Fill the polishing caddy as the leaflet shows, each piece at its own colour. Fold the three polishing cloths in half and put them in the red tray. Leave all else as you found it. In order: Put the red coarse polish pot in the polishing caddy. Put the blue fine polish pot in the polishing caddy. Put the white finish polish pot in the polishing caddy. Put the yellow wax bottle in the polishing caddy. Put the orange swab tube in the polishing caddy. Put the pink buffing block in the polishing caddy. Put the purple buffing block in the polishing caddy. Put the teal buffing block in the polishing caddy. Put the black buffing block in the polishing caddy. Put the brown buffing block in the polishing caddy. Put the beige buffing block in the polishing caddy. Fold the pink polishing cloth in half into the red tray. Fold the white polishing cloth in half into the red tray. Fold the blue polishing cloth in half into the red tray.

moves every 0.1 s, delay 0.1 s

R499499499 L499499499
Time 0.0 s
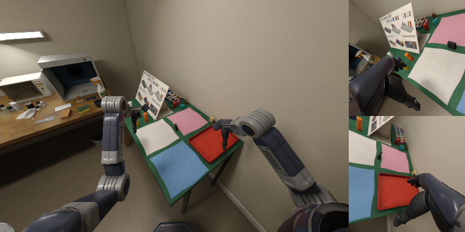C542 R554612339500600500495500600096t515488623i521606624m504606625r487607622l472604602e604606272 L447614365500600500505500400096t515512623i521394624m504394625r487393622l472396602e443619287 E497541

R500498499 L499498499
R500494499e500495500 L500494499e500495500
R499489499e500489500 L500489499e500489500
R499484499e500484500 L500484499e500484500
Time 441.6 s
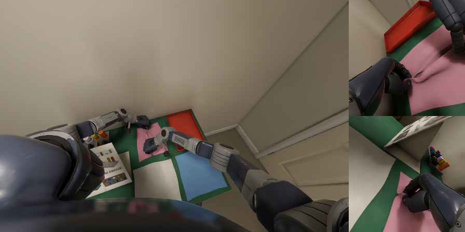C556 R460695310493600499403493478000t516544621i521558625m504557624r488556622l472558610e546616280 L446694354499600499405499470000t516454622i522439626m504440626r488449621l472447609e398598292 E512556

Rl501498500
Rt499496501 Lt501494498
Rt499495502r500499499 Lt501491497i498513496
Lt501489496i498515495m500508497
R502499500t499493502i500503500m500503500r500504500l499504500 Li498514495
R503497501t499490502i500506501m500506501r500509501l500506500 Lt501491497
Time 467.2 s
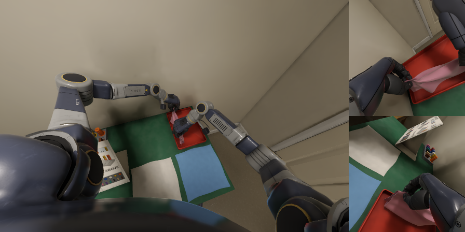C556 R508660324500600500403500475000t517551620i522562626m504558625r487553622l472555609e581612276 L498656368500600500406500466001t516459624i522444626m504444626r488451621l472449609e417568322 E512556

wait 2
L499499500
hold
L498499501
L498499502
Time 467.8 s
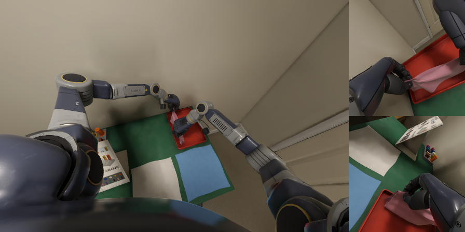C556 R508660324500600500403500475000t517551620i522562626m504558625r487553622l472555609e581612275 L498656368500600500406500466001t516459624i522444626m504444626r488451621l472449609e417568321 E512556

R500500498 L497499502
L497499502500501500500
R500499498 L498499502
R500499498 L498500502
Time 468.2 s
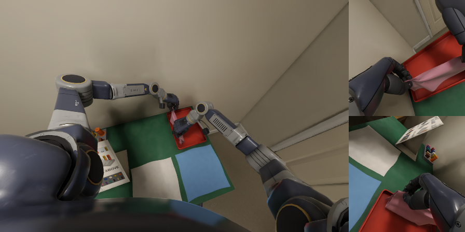C556 R508660324500600500403500475000t517551620i522562626m504558625r487553622l472555609e581612275 L496656370500600500406500467001t516459624i522444626m504444626r488451621l472449609e416569321 E512556

L498500501
R500500498 L498499501
hold
hold
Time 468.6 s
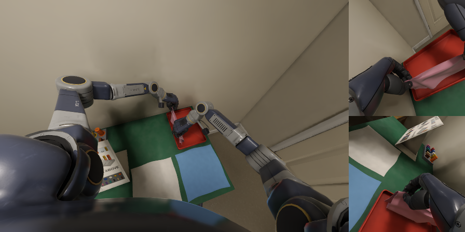C556 R508660324500600500403500475000t517551620i522562626m504558625r487553622l472555609e581612275 L495656370500600500405500467001t516459624i522444626m504444626r488451621l472449609e416570321 E512556

hold
hold
hold
hold
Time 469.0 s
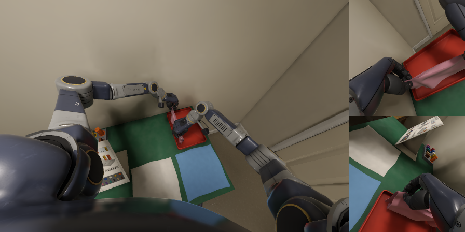C556 R508660324500600500403500475000t517551620i522562626m504558625r487553622l472555609e581612275 L495656370500600500406500467001t516459624i522444626m504444626r488451621l472449609e416570321 E512556

hold
R502501497 L502500498
R503502496 L504502497
R503503495 L505503496501499500500
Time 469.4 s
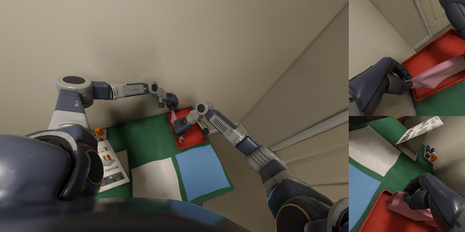C556 R508660323500600500403500475000t517551620i522562626m504558625r487553622l472555609e582612274 L496656370500600500405500467001t516459624i522444626m504444626r488451621l472449609e417570321 E512556

R503503495499500499500e503498500 L505503496
R504504496 L505503497
R504504498 L506503498
R505504498 L506504498
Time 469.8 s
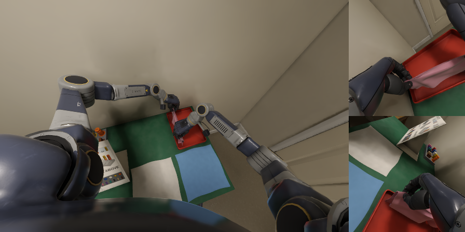C556 R509662322501600499403500475000t517551620i522562626m504558625r487553622l472555609e582612274 L498658369500600501406500466001t516459624i522444626m504444626r488451621l472449609e418570322 E512556

R506505498 L507505499
R507505499 L508505499
R507505500 L509506499
R508506500 L509507500
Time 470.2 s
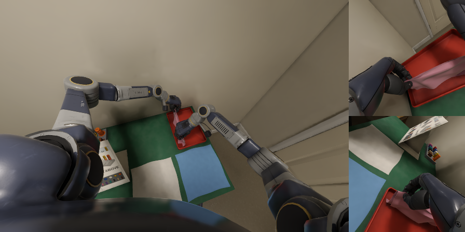C556 R511664322501600499403500475000t517551620i522562626m504558625r487553622l472555609e583613273 L501660369500600500406500466001t516459624i522444626m504444626r488451621l472449609e421571322 E512556

R508506500 L508506501
R508506500 L509506501
R508506500 L508507501
R507506500 L508506501
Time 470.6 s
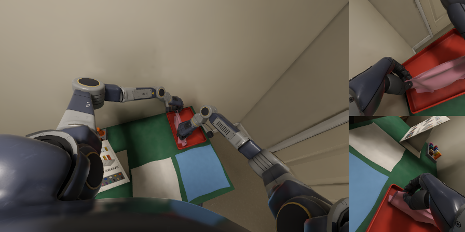C556 R515667323500600499403500475000t517551620i522562626m504558625r487553622l472555609e584614271 L505664370500600500406500467001t516459624i522444626m504444626r488451621l472449609e426575324 E512556

R507505501 L507506501
R506505501 L507506500
R506505500 L507506501
R505505500 L506505501
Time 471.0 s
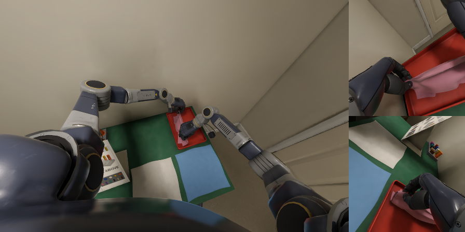C556 R518670324501600499403500475000t517551620i522562626m504558625r487553622l472555609e584614271 L507667371500600500406500466001t516459624i522444626m504444626r488451621l472449609e428577324 E512556

R505504500 L505504500
R504504500 L504504500
R504504500 L504504501
R504503500 L504503500
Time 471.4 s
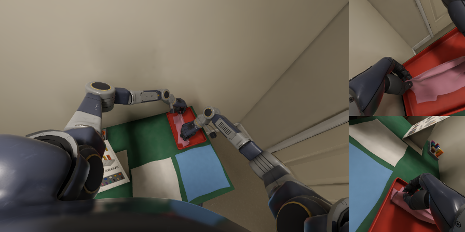C556 R520672324501600499403500475000t517551620i522562626m504558625r487553622l472555609e584614270 L510669371500600500406500466001t516459624i522444626m504444626r488451621l472449609e431579324 E512556

R503502500 L504503500
R502501499
hold
hold
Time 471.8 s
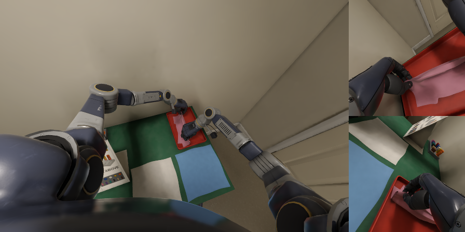C556 R521673325500600499403500475000t517551620i522562626m504558625r487553622l472555609e584614270 L511671372500600500406500466001t516459624i522444626m504444626r488451621l472449609e433581324 E512556

hold
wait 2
R500494499e501493502 L500494499e502498499
R500486499e501485502 L500486499e502489499
R500480499e500480501 L500479499e502482500
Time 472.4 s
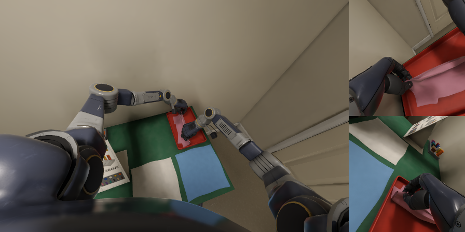C556 R521673325501600499403500475000t517551620i522562626m504558625r487553622l472555609e584614270 L511671372500600500406500466001t516459624i522444626m504444626r488451621l472449609e433581324 E512556

R500479498e500479501 L500478499e502481500
R500483498e500481501 L500482499e502485499
R500490499e499488501 L500490499e502492499
R500497499
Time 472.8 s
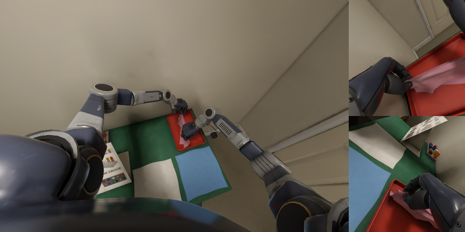C556 R521673325501600499403500475000t517551620i522562626m504558625r487553622l472555609e584614270 L511671372500600501406500466001t516459624i522444626m504444626r488451621l472449609e433581324 E512556

hold
hold
hold
hold
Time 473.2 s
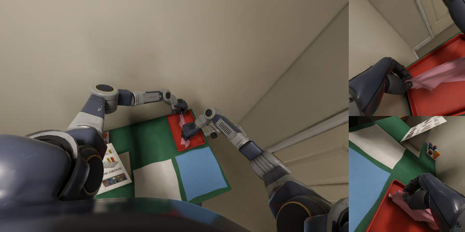C556 R521673325501600499403500475000t517551620i522562626m504558625r487553622l472555609e584614270 L511671372500600500406500466001t516459624i522444626m504444626r488451621l472449609e433581324 E512556

hold
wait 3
R499491498 L496492498
R498482498 L492485496
R497479498 L490482496
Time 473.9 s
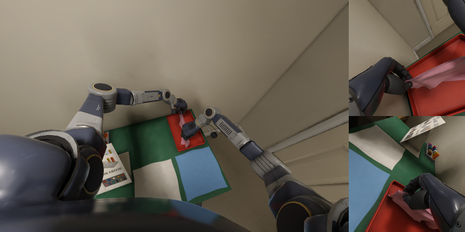C556 R521671324500600499403500475000t517551620i522562626m504558625r487553622l472555609e584614270 L510669371500600501406500466001t516459624i522444626m504444626r488451621l472449609e432580324 E512556

R495479498 L489483496
R494479498501500501500 L487483495
R492480497 L487483495499500500500
R490481496 L486484495
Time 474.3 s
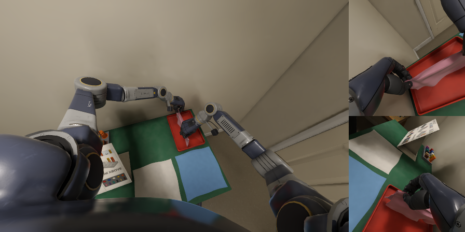C556 R518661324500600500403500475000t517551620i522562626m504558625r487553622l472555609e586612271 L505661370500600500406500466001t516459624i522444626m504444626r488451621l472449609e424572324 E512556

R489483495 L484485494
R487486495e500495508 L481487492
R484489494 L478489492
R478492492 L475491491
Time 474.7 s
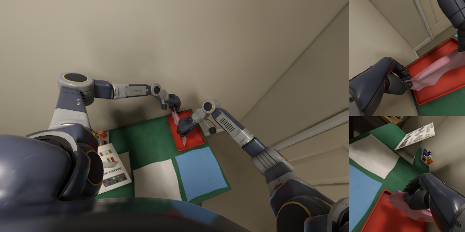C556 R513655323500600500403500475000t517551620i522562626m504558625r487553622l472555609e586611273 L498655368500600500406500466001t516459624i522444626m504444626r488451621l472449609e418568322 E512556

R473493490 L473491490
R470494489 L470493489
R468496488 L469495489
R467498488 L468497489
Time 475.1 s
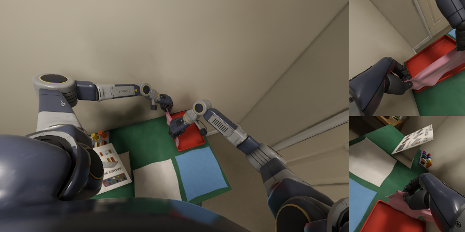C556 R499652318500600500403500475000t517551620i522562626m504558625r487553622l472555609e580611277 L483652363500600500406500466001t516459624i522444626m504444626r488451621l472449609e405564314 E512556

R468500488 L468499489
R470501489e485497510 L469501489
R470502489 L470501489
R471502489 L470502489
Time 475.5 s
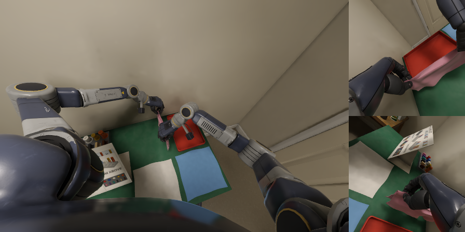C556 R487653314500600500403500475000t517551620i522562626m504558625r487553622l472555609e575611280 L471653359500600500406500466001t516459624i522444626m504444626r488451621l472449609e397565307 E512556

R472502489 L471503489
R474503490 L473503490e485510478
R476503491 L475503490e487510479
R478503492 L477503491e490505483
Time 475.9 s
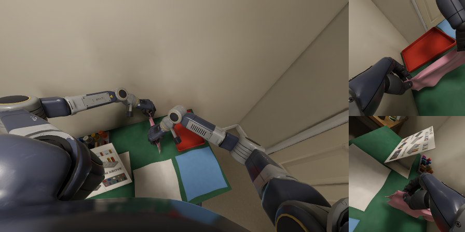C556 R475654310500600500403500475000t517551620i522562626m504558625r487553622l472555609e567610284 L459654355500600500406500466001t516459624i522444626m504444626r488451621l472449609e389567297 E512556

R480504492 L479503492
R482505493 L481505493
R484506493 L483507493
R485507494 L485508494
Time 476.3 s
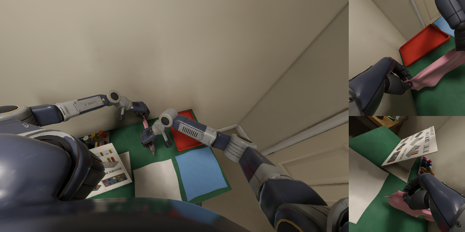C556 R466657308500600500403500475000t517551620i522562626m504558625r487553622l472555609e561610286 L449656352500600500406500466001t516459624i522444626m504444626r488451621l472449609e385570290 E512556

R487509494 L486509494
R488509494 L487509495
R489508494 L488508495
R493505497 L493505496
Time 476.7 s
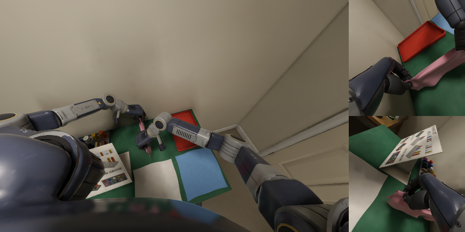C556 R459661306500600500403500475000t517551620i522562626m504558625r487553622l472555609e556610286 L443661350500600500406500466001t516459624i522444626m504444626r488451621l472449609e384573286 E512556

hold
hold
hold
hold
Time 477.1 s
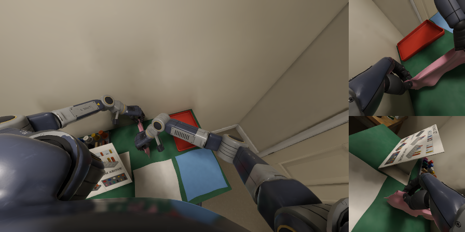C556 R458661305500600500403500475000t517551620i522562626m504558625r487553622l472555609e554610286 L442662350500600500406500466001t516459624i522444626m504444626r488451621l472449609e383574284 E512556

hold
L501498499
hold
hold
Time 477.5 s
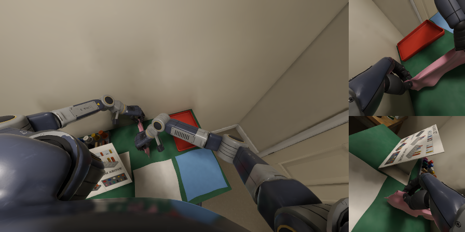C556 R458661305500600500403500475000t517551620i522562626m504558625r487553622l472555609e554610286 L442661350500600500406500466001t516459624i522444626m504444626r488451621l472449609e383574284 E512556

hold
hold
hold
hold
